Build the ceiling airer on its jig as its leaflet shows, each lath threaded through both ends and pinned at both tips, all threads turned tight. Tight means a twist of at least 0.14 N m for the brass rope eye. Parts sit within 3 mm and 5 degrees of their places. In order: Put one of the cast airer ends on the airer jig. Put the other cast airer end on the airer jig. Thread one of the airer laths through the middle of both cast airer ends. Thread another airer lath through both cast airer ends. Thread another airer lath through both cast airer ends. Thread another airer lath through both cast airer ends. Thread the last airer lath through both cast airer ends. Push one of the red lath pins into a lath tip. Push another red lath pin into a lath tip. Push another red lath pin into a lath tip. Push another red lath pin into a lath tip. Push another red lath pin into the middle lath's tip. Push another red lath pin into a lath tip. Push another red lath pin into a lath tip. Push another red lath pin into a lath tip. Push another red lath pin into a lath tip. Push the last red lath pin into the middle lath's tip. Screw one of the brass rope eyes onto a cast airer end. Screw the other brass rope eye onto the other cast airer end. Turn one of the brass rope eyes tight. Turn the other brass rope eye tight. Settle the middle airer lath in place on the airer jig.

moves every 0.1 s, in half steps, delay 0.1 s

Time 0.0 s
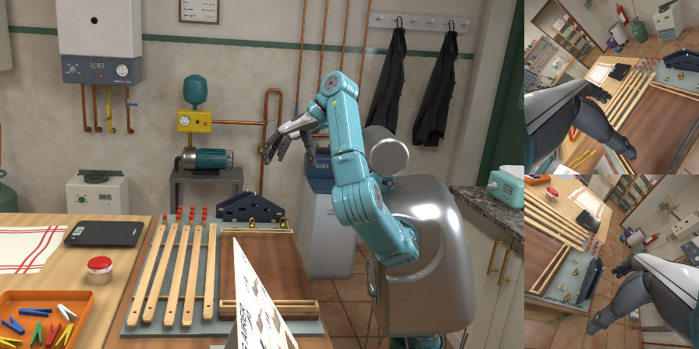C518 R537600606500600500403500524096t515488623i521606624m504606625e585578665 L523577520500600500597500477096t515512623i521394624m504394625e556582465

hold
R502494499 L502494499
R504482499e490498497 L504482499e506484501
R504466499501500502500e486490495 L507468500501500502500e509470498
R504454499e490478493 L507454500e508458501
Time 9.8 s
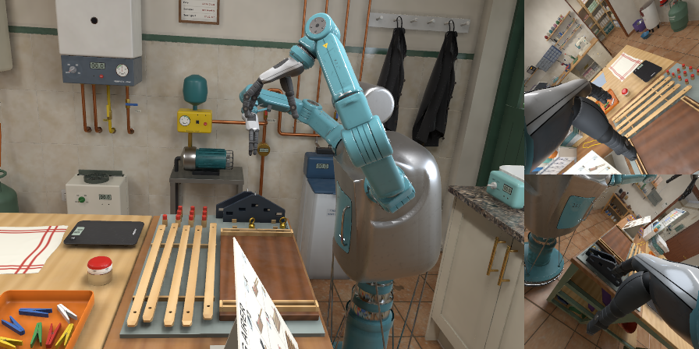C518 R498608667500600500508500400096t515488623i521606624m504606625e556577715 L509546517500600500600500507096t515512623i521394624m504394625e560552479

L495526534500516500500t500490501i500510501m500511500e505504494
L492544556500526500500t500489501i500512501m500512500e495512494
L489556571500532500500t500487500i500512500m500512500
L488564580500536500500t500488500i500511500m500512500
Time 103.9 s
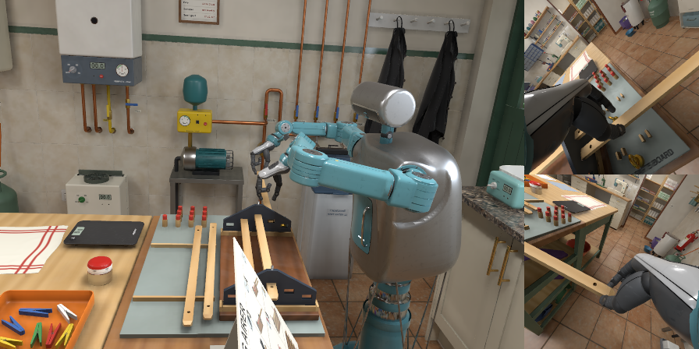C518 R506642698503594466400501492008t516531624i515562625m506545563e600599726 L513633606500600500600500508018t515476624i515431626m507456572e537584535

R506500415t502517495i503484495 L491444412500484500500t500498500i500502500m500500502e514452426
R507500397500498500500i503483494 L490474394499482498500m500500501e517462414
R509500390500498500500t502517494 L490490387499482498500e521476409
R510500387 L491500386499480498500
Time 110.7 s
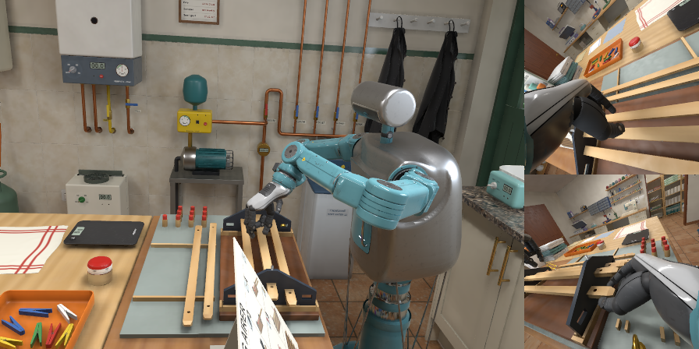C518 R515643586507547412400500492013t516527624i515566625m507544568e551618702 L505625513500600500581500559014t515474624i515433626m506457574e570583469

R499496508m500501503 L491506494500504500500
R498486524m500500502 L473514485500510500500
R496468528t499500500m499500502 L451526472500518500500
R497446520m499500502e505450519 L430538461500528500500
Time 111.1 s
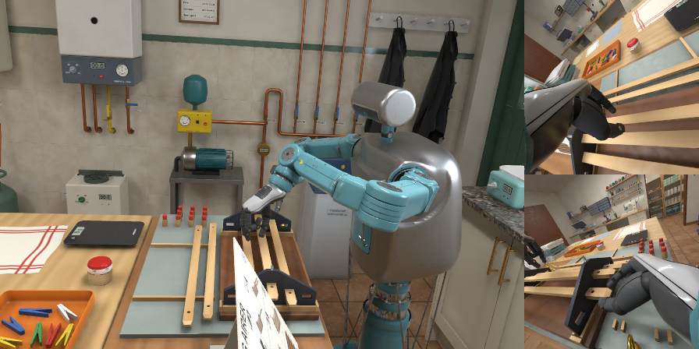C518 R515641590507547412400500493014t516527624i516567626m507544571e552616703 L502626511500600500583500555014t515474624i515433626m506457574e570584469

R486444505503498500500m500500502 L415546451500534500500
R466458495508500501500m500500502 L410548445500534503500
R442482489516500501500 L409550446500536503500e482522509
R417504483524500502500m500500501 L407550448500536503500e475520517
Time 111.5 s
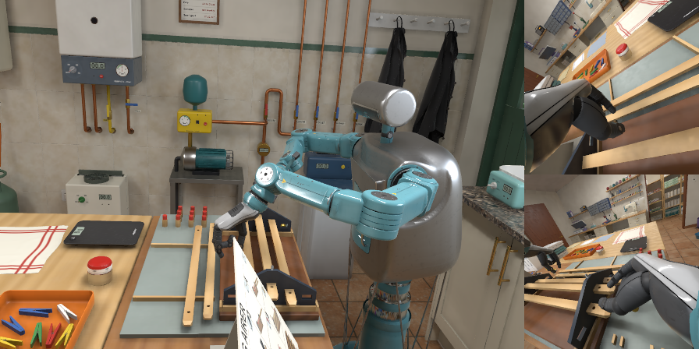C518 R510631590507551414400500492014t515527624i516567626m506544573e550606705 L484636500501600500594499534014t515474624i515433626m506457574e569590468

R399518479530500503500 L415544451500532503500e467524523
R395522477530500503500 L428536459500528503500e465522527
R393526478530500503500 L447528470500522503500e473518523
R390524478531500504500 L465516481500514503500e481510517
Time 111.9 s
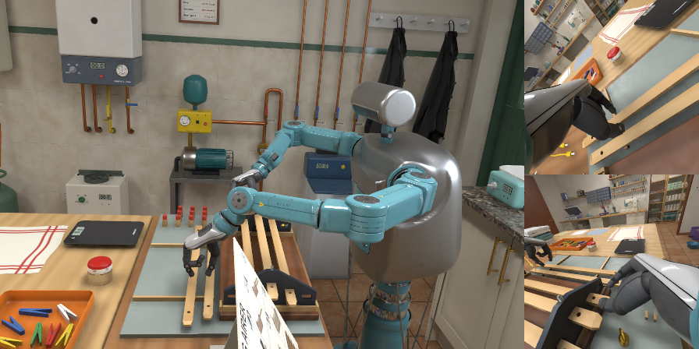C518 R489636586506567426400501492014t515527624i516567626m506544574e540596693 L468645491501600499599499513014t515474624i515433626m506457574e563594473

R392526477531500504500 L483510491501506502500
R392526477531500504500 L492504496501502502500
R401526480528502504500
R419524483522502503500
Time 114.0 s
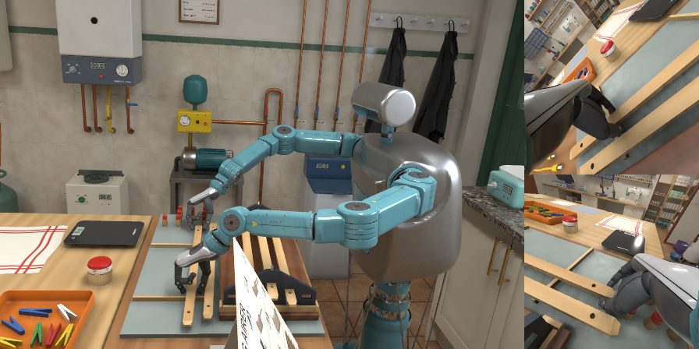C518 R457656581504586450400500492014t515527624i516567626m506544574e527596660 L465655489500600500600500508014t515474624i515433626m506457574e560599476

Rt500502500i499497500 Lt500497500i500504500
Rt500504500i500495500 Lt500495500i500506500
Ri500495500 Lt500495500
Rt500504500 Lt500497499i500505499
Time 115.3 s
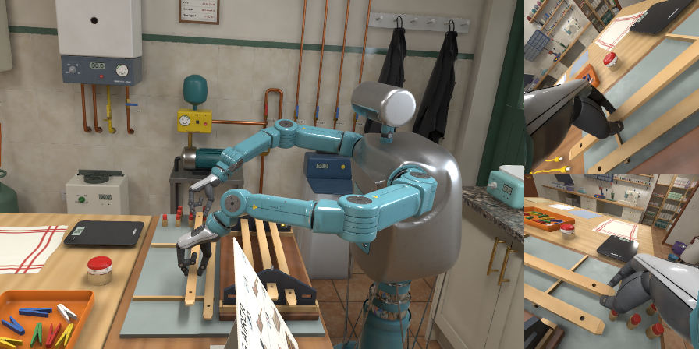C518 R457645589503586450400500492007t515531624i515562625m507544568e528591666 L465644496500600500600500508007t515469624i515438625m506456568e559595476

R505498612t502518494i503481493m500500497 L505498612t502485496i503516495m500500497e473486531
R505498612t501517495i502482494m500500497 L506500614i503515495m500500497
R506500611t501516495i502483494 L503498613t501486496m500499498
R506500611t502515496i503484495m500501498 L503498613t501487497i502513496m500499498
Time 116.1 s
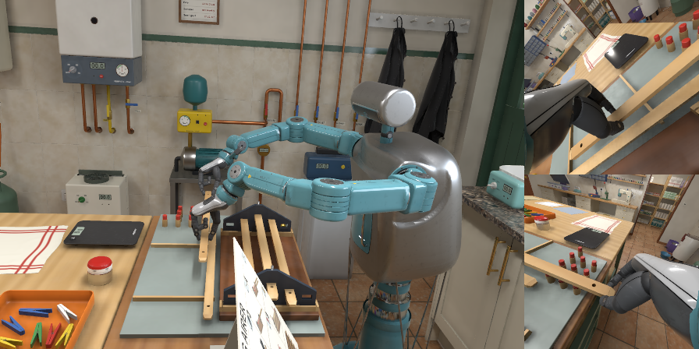C518 R459644636504586450400500492008t515530624i515562625m507545563e543593697 L466643543500600500600500508008t515470624i516438625m506455563e546592493

R505500612i502488496 L505500612t501490497i501510497
R505500612 L505500612t501488497i502512497
R505498612t501511497i501489497 L503498613t502485495i503515495e477498588
R505498612 L503498613t502484495i503516494e482496595
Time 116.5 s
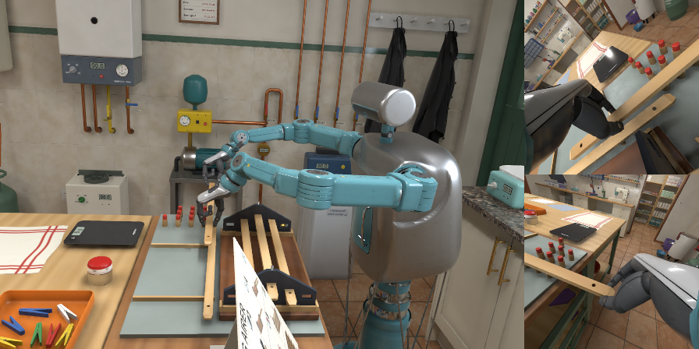C518 R460644659504587450400500492009t515530624i516562625m507545563e550596705 L467643567500600500600500508008t515470624i516438626m506455562e539591509

R505500612i502490497 L505498612t502485496i502515495e487498598
R505500612t501510497 L505498612t501486496
R506500611t501509497i502490497 L505498612t501484496i502516495e500520608
R507500608i501491497 L505500609
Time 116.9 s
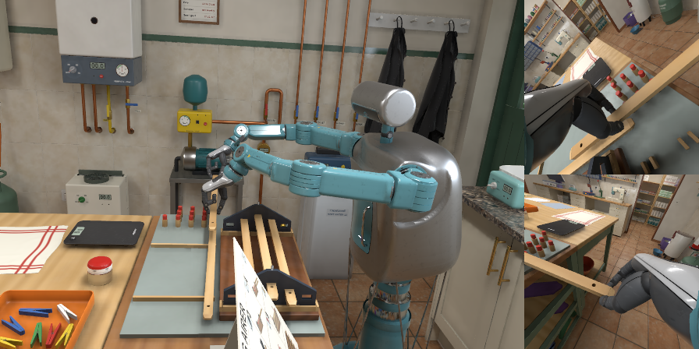C518 R461643683504587450400500492009t515530624i516562626m507545563e554599709 L468643590500600500600500508008t515470624i516438625m506455562e536591530

R514502595t501511497i501489497 L514504597
R525506576t501514496i502487495 L525504579500502500500t502487496i502513496
R544508547t502516495i503484494 L544510547t502490497i502511497
R556512518 L556512518t501493498i501508498
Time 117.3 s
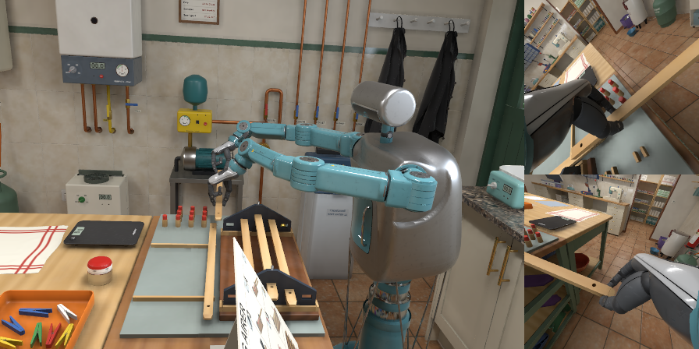C518 R465644702504587450400500493009t515530624i515561625m507545563e554600709 L472644609501600500600499508008t515469624i515438626m506455562e539595550

R548510501t502518494i503483494 L547512502t501494498i501507498m500500501
R530506497t502521493i503481493 L529508498
R512506499i503480492 L512504499i501506498m500500502
Re501492502 Lt501491498i501509498
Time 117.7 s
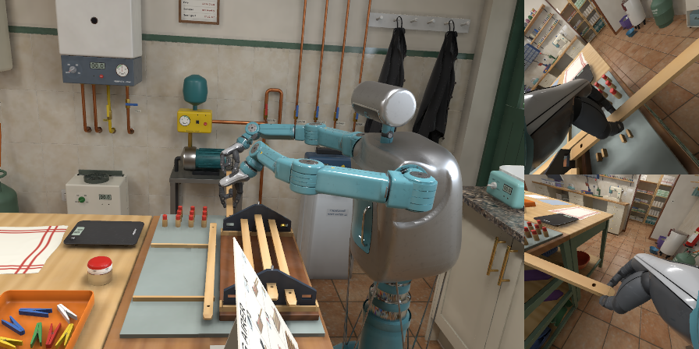C518 R473646703504587451400500493008t515530624i516561625m507545563e565601716 L480646610500600500600500507009t515470624i515438626m506455563e538595546

Lt502487497i502513496
Lt502484496i502516495m500500499
Lt502485496i502515495
Rt502520493i503481493 Lt502487497i502513496
Lt502490497i502511496
Lt501491498i501509497
Lt501493498i501508498
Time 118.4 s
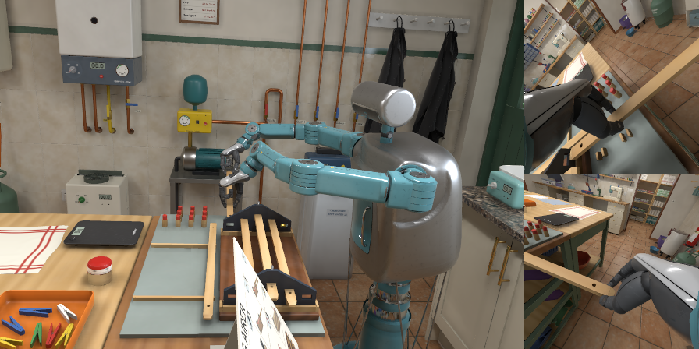C518 R473646703504587450400500492008t515530624i515561625m507545563e565600716 L480646610500600500600500507008t515470624i515438625m507456563e538595546

R501500494t501519494i503481493 L501500494t501492498
R500500487 L500500487501498502500t501490497i501510497e496492488
R501500482 L500500480t501491497
R500500477498500501500t502518495i503482494 L500498477t501492498i501509497m500499500
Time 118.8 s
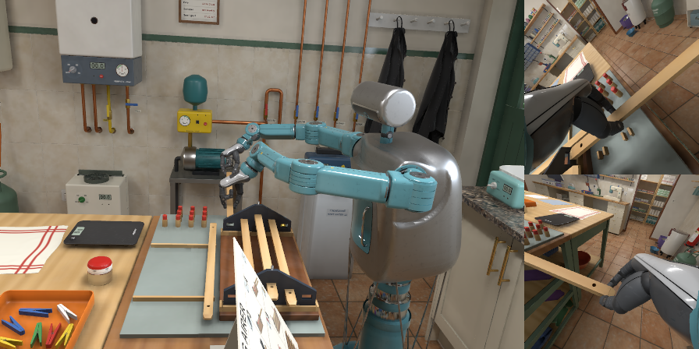C518 R473646701504587450400500492008t515530624i515561625m507545563e565600716 L480646609500600500600500508008t515470624i515438626m507456563e537595544

R501500479 L501498479t501491498
R501500484t502517495i503483494 L501498484t502487496i502512496
R500500490t502515495i503484494 L500500490t501493498i501506498
Rt501514496i502486495 Lt500501500i500500501m500501500
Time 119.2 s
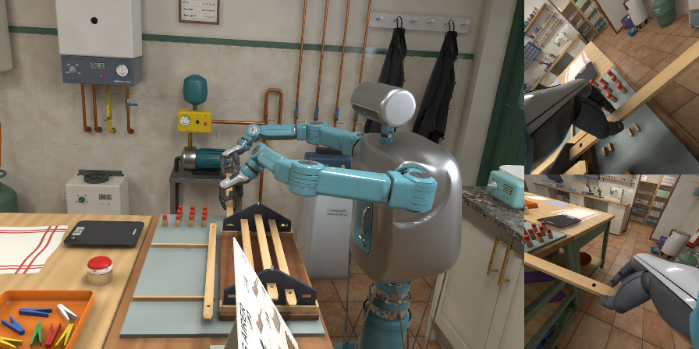C518 R473646697503586450400500493008t515531624i515562625m507545563e567600717 L481646605500600500600500508008t515470624i515438625m507455563e537594540

Rt501512496i502487496 Li500499500
Rt501513496 Lt500502500i500499500
Rt501514496 Lt500502500i500498499
Ri502486495 Lt500503500i500497500
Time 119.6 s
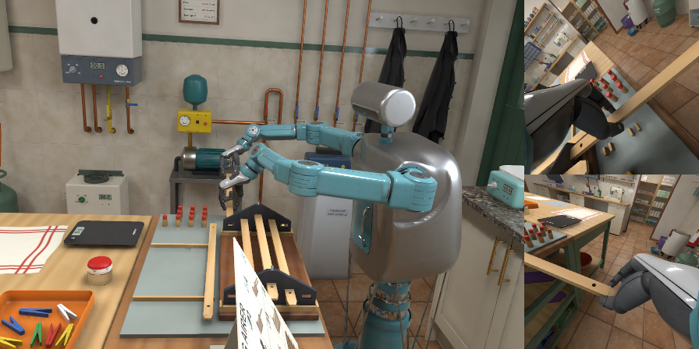C518 R473646697503586450400500492009t515530624i515562625m507545563e567600717 L480646604500600500600500508011t515472624i515436626m507456563e537594539

Rt501515496i502485495 Lt500504500i500495500m500499503
Lm500501504
Lm500500506
Lt501500500m500500506
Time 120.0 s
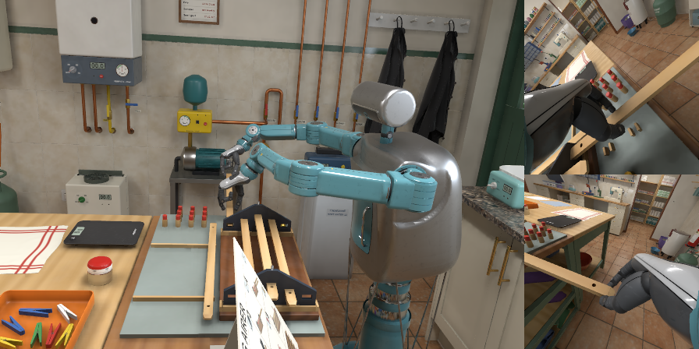C518 R473646697503586450400500492008t515530624i515562625m507545563e567600717 L480646604500600500600500508017t514476624i515431626m507456566e537594539

L500490500m500500507
L500470500
R501498492t501514496i502487496 L500454490
R501498479 L500448470500496500500
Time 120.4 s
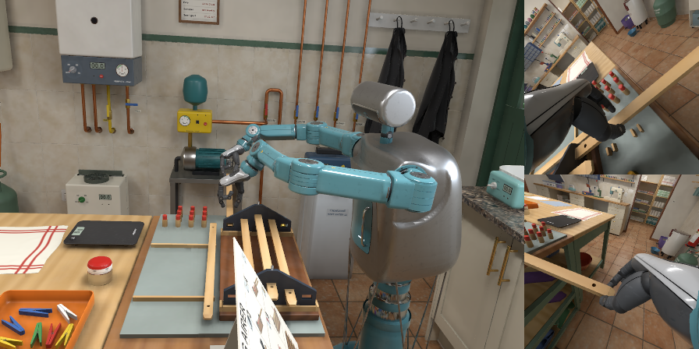C518 R473646697504586450400500492008t515530624i515562625m507545563e567600717 L480642604500600500600500508017t515476624i515431626m507456573e537593539

R503500455t501513496 L499456443500494500500t500498500i500503500
R506500425500498500500 L499472416500492500500t501492499i501509498m500500499e500478427
R507500404i502487496 L497484397499488498500t500498499i500504499m499500500e505484414
R507500394500498500500 L496488390499488498500t499500500i500499500e509492410
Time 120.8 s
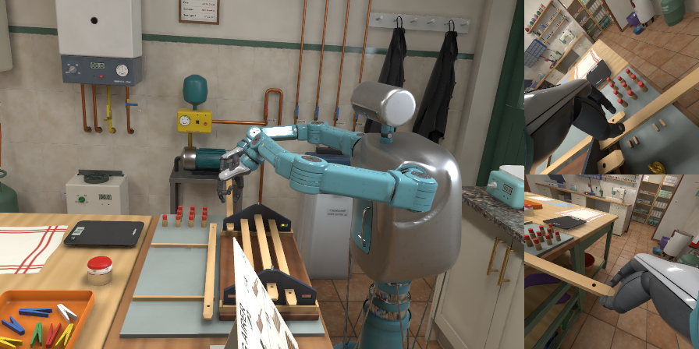C518 R474646685504586450400500492008t515530624i515562625m507545563e568599718 L480634591499600500599501513011t516472624i516436625m507456573e537588529

R509500390500498500500 L498488391500488500500t499503501i499496501m500500501e515494411
R510500387500498500500 L498488391500488500500m500500501e520492414
R510500387500496500500 L498488391499488498500
R508500388 L498488391499488498500
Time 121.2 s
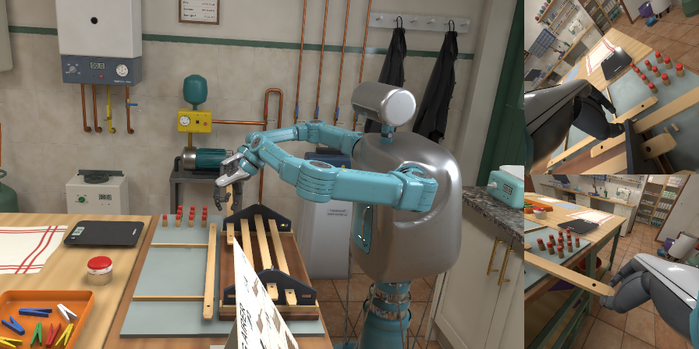C518 R476647662505587450400500490008t515530624i515562625m507545563e566598717 L480631567499600500598501522014t515474625i515433625m506456574e540586510

R508500388 L497488394500488500500
R510500387498498501500e458488472 L498488391500488500500
R510500387e452486464 L498488391499488498500e537494434
R508500388499498498500 L498488391499490498500e538492441
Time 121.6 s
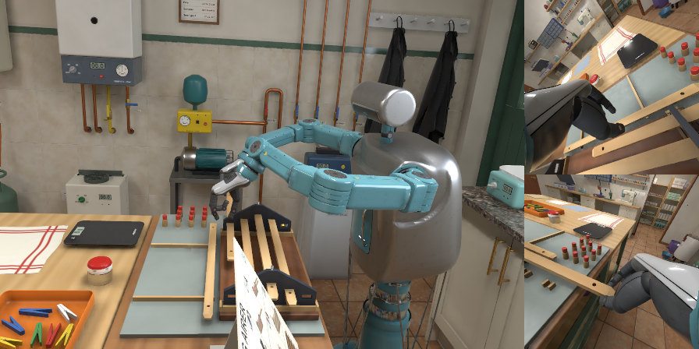C518 R478647638505587450401499489008t515530624i515562625m507545563e558596711 L479629544499600500595501530014t515474625i515433625m506456574e546587494

R508500388499498498500 L496488392500488500500
R508502388500498500500 L496488392500488500500
R508502396500498500500 L498490401500490500500
R508500411500498500500 L499492420500492500500
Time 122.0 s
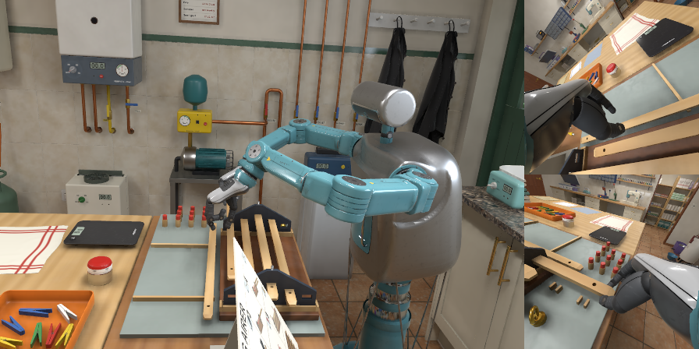C518 R480647615506587450401500487009t516530624i515562625m507545563e546595701 L479626522500600500593500538014t515474625i515433625m506456574e555586482

R504500436e470498460 L499494443500494500500
R502500460 L499494466499496498500
R501500482 L499496483
R501500494 L500498493
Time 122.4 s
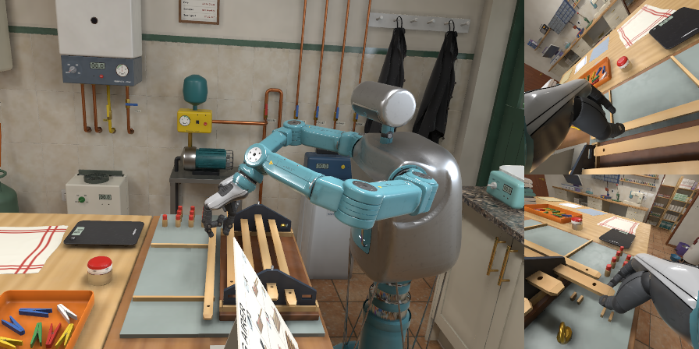C518 R481647603506587451401500487009t516530624i515562625m507545563e540596693 L479625511500600500591500541014t515474625i515433625m506456574e559587477

hold
hold
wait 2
R499504496499498498500
R500504493497498500500
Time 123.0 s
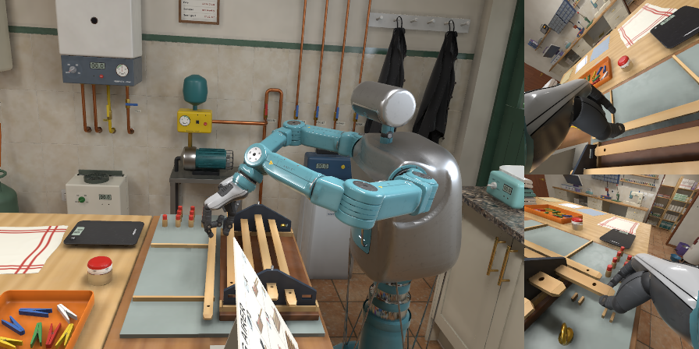C518 R481647602506587450401500487009t516530624i515562625m507545563e539596692 L479625510500600500591500542014t515474625i515433625m506456574e559587477

hold
hold
R502502499
hold
hold
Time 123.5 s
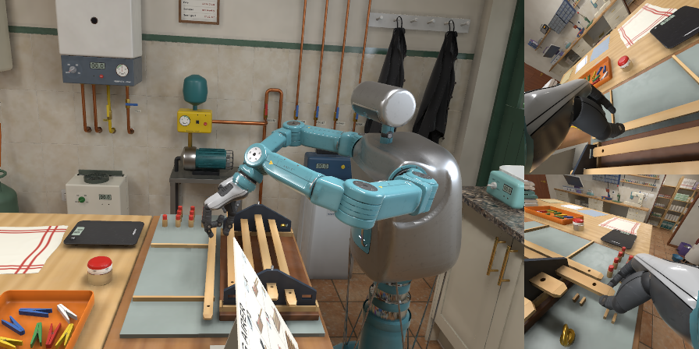C518 R481647602507586449401499486009t516530624i515562625m507545563e539596692 L479625511500600500591500541014t515474625i515433625m506456574e559587477

Rt499513496
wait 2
R499500496
R500500490
R500500487
R502500489
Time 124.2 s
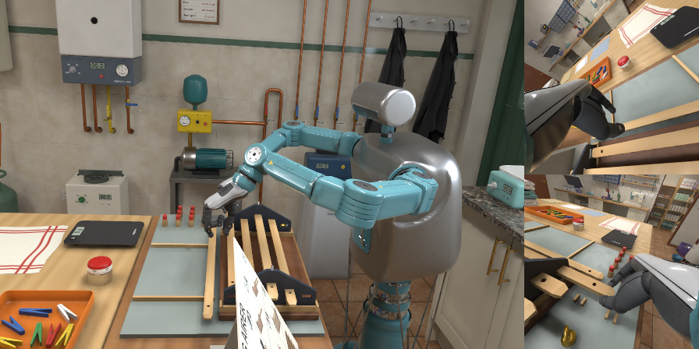C518 R481647601507586449401500486008t516530624i515562625m507545563e539596691 L479625511500600500591500541014t515474625i515433625m506456574e559587477

R500500490
R500502490
hold
hold
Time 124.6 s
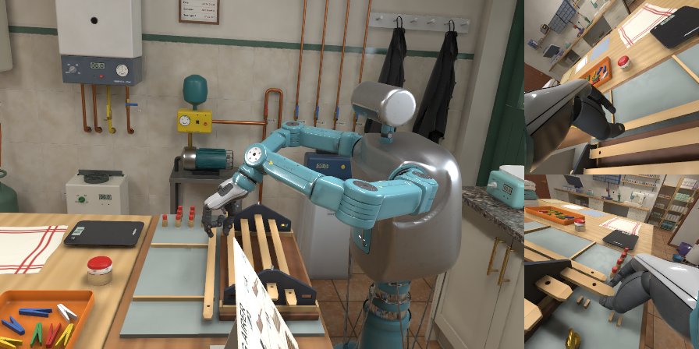C518 R481647598507586449401500486008t515530624i515562625m507545563e538597690 L479625511500600500591500541014t515474625i515433625m506456574e559587477

hold
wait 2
R502500493502504499500t499507498i501493498
R503500488502510499500t499500500i500499500
R502500483492510499500t500499500i500501500
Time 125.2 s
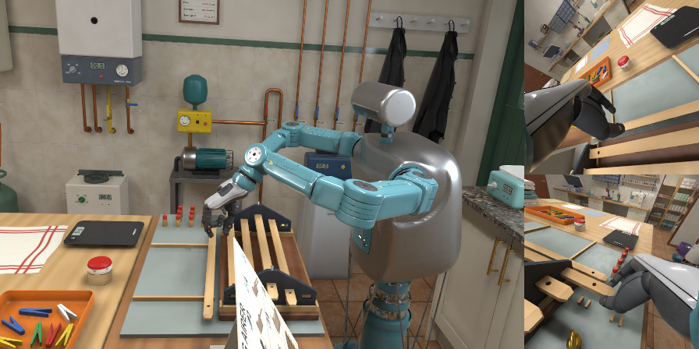C518 R481647598506586450401500487009t515530624i515562625m507545563e537597689 L479625511500600500591500541014t515474625i515433625m506456574e559587477

R501504484482506499500
R501504484473502498500
R501504484466500498500
R501504484462500496500i500499500
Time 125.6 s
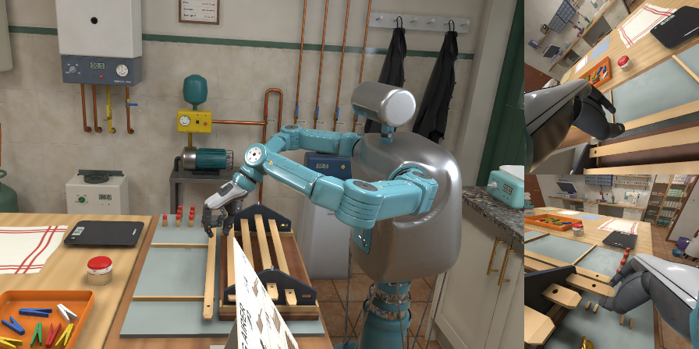C518 R482647594505580440400500492011t515528624i515564626m507545563e538601689 L479625511500600500591500541014t515474625i515433625m506456574e559587477

R501504484462500496500t501502500e513540510
R501504484463500498500e510538507
R501504482466500498500
R501504482470500497500i500498499
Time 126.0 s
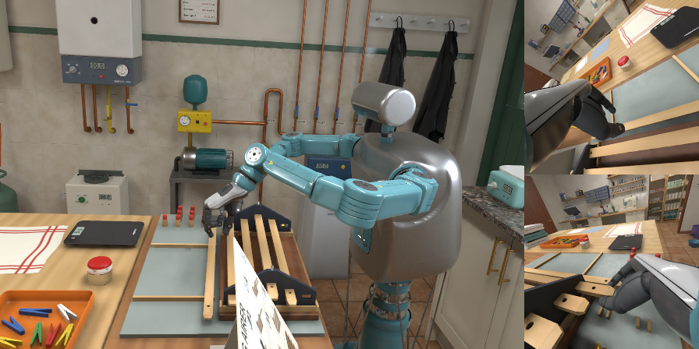C518 R482647590507561421400500492011t515529624i515564626m507545563e540609692 L479625511500600500591500541014t515474625i515433625m506456574e559587477

R503502480479500499500
R503502480487500500500t500502499
R501500482i500498499
Ri500497500
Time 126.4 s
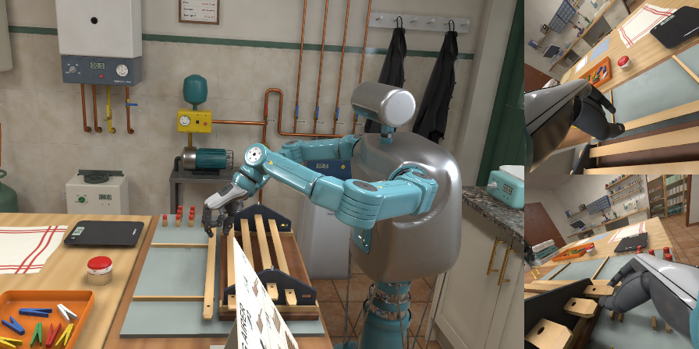C518 R482647585508548412400500491011t516529624i515564625m507545563e541617691 L479625511500600500591500541014t515474625i515433625m506456574e559587477

hold
Rt500504499i501496499m500498511
Rt500508498i501492497m500498509
Rt500509498m500500503
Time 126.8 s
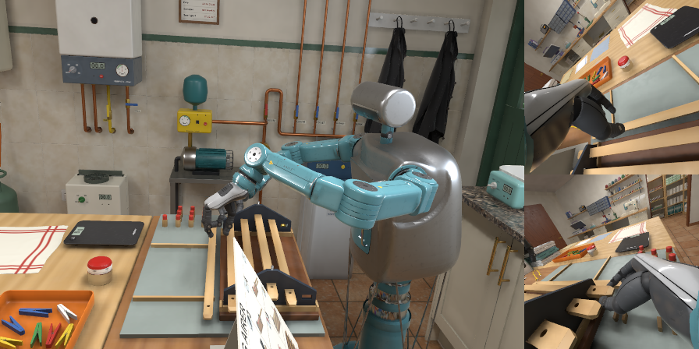C518 R482647584507547412400500492010t516529624i515563626m507544565e541618690 L479625511500600500591500541014t515474625i515433625m506456574e559587477

Rt500508498m500500497
Rt501511497i502491497
Rt501511497i502490497m500500497
Rt501512497i502489497m500500497
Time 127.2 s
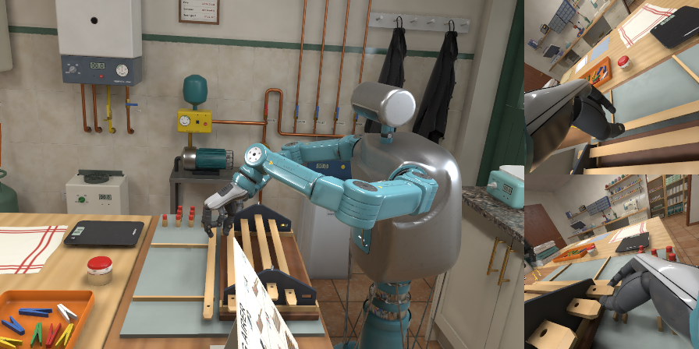C518 R482647584507547412400500492008t515530624i515562625m507543568e541618690 L479625511500600500591500541014t515474625i515433625m506456574e559587477

R500500497t501513497i501488497m500500497
Ri501488496m500501497
R499500496t501511497i501489496
R500500497t501508498i501491498
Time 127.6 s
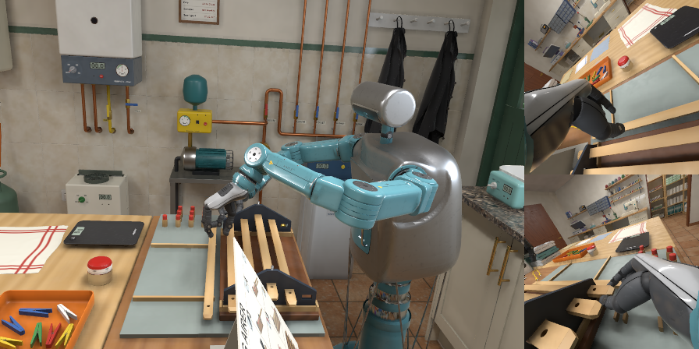C518 R482647584507547412400500492007t515531624i515563625m507544564e541618690 L479625511500600500591500541014t515474625i515433625m506456574e559587477

Rt501506499i501494499
Rt501505499i501495499
Rt501503499i501496499m500500501
Rt500502499i500497499m500500502
Ri500498499m499500504
Rt500501500m499499504
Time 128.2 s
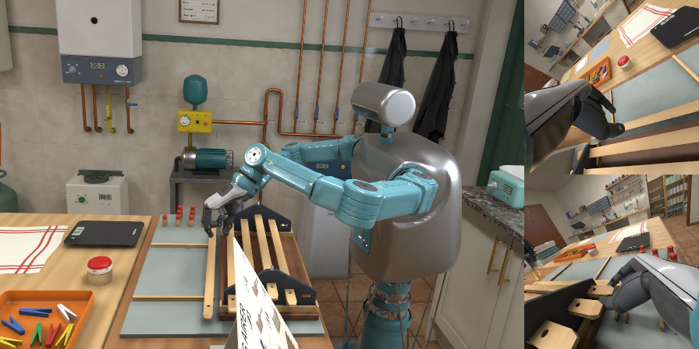C518 R482647583507547412400500492009t516530624i515563625m507544564e541618689 L479625511500600500591500541014t515474625i515433625m506456574e559587477

Rt500503499i500497499m500499504
Ri501496499m500500501
Rt500501500i500499500m500501499
Rt500499500i500501500m500500498
Rt500498500i500502500m500500499
Rt500498500i500502500m500500499
hold
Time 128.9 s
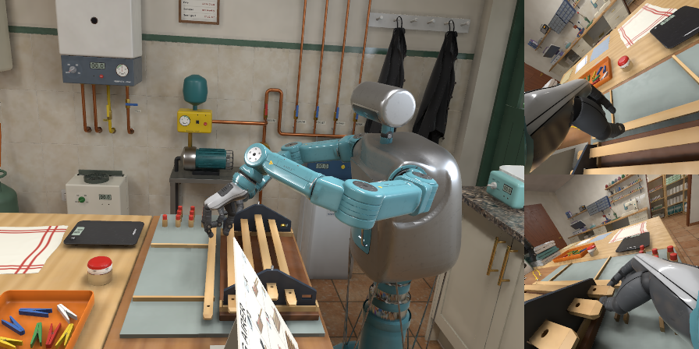C518 R482647583507547412400500492012t515528624i515565625m506544566e541618689 L479625511500600500591500541014t515474625i515433625m506456574e559587477

R500498503 L500500497
R499492516 L503502480501502502500e513498487
R498484527i500501500m500500502 L507506460501506502500e525502476
R497474522m500500505 L512508430500512500500e544508462
R496468511504500499500t500499500 L517512407500516500500e556512455
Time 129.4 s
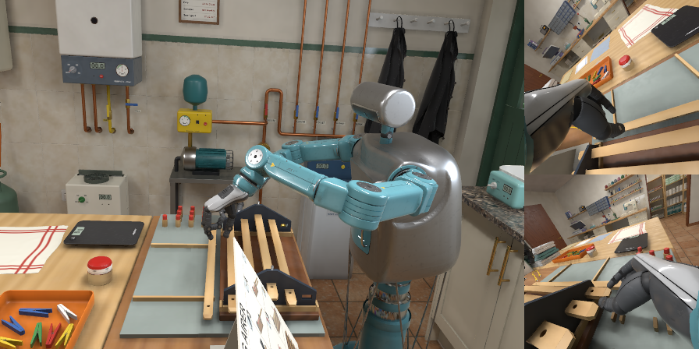C518 R482646586507547412400500492013t515527624i515566625m506544566e541616692 L479625506500600500592500540014t515474625i515433625m506456574e562587474

R494470495514498502500m500500505 L520512394500518500500
R489476483522496503500m500499503 L518512395500516500500
R483478475531496504500m500500502 L515510411500514500500
R480476470534496505500m500500502 L512508430500512500500
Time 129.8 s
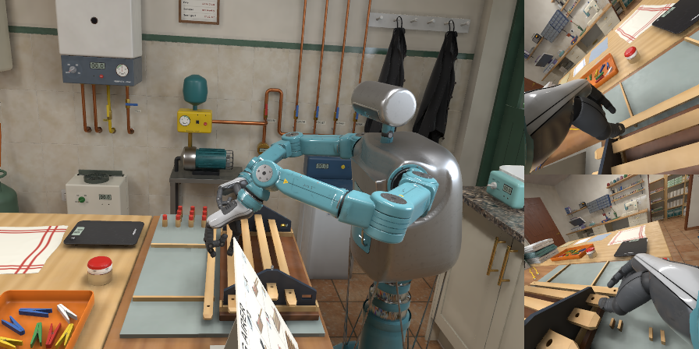C518 R481640586508555417400500490014t515526624i515567625m507543572e539607690 L483628486500600500596500528014t515474625i515433625m506456574e574590465

R480474470536496505500 L508504454500508500500
R480474470536496505500 L505502474500504500500
R480474470538496507500 L502502489
R480474467538496507500e481442432
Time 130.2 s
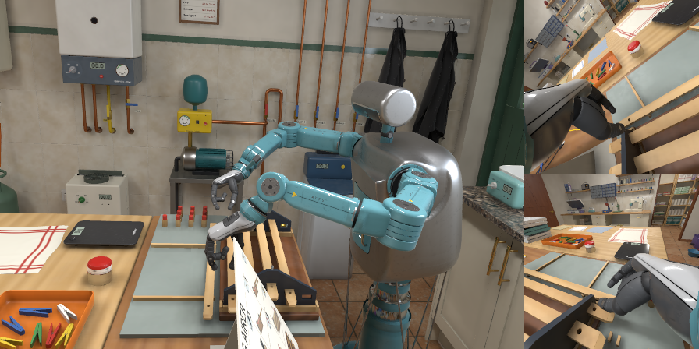C518 R476636581508574433401499487014t515526624i515567625m507543574e533594680 L485629475500600500597500522014t515474625i515433625m506456574e579592463

R480474467536496505500e484446427
R480474467536496505500e488454421
R481474469535496506500e492460420
R482476466536496508500
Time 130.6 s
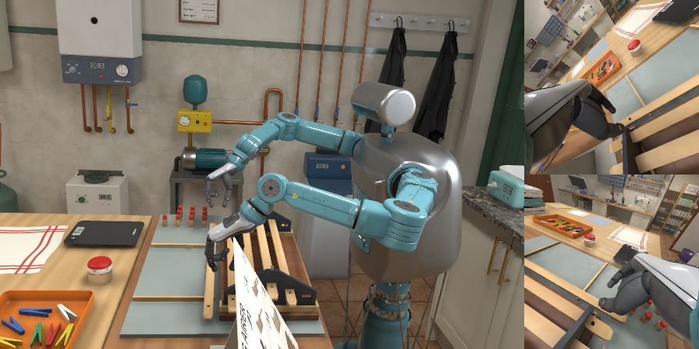C518 R472631575507589456401499484014t515526624i515567625m507543574e529583665 L485629475500600500597500522014t515474625i515433625m506456574e579592462

R480476467538496507500 L500500500
R480478467536496505500
R483478468535498506500
R485484471532498506500
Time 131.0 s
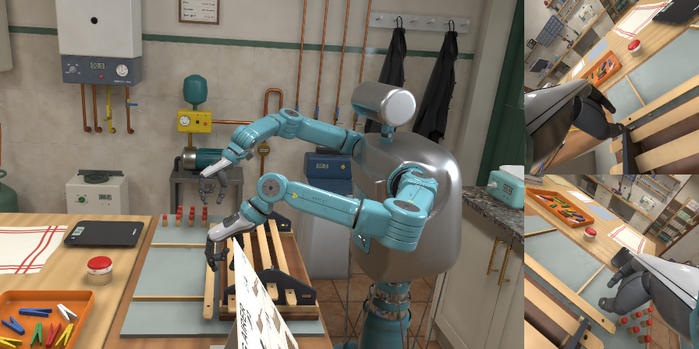C518 R468626569504598481402500480014t515526624i515567625m507543574e529577646 L485629475500600500597500522014t515474625i515433625m506456574e579592462

R489502478524498505500e507516434
R492520486515498503500e501528459
R495528494e497528482
R498520497e496518495
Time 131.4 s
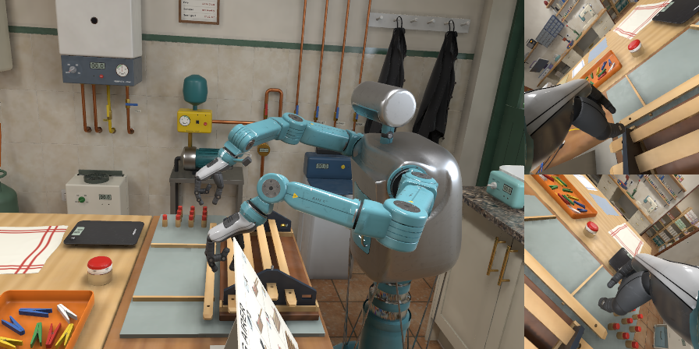C518 R466627565501600499402501479014t515526624i515567625m507543574e531580632 L485629475500600500597500522014t515474625i515433625m506456574e579592462

Re497512502
R500504500
hold
hold
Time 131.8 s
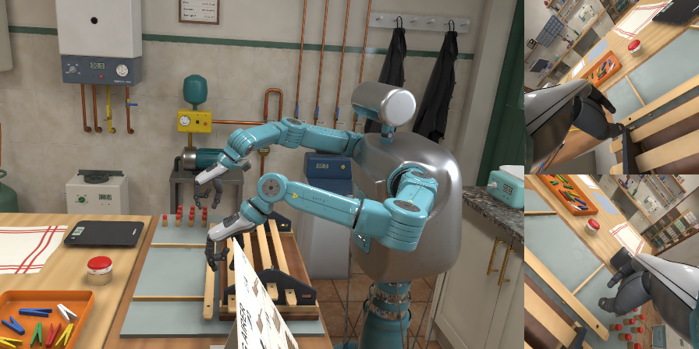C518 R465629565501600499402500478014t515526624i515567625m507543574e531583631 L485629475500600500597500522014t515474625i515433625m506456574e579592462

hold
B499500495
B495501481
B491502464
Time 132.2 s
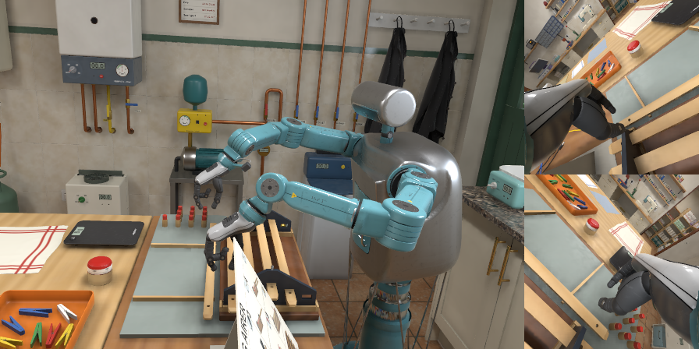C518 R465629567501600499402500480014t515526624i515567625m507543574e531583632 L484629476500600500598500521014t515474625i515433625m506456574e578592463

B489503454
B489503456
B492502469
hold
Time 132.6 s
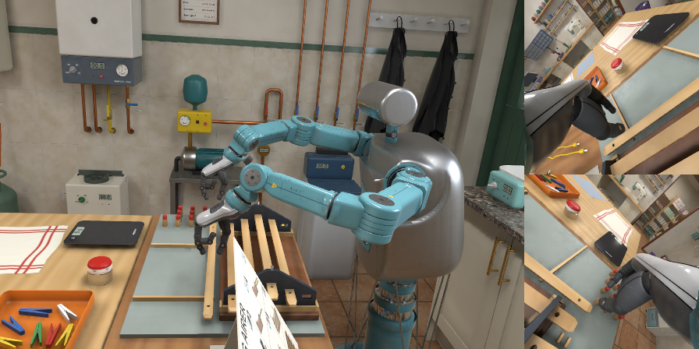C518 R468629587500600499400500492014t515526624i515567625m507543574e541583643 L475629495500600500600500509014t515474625i515433625m506456574e567592469

hold
hold
hold
hold
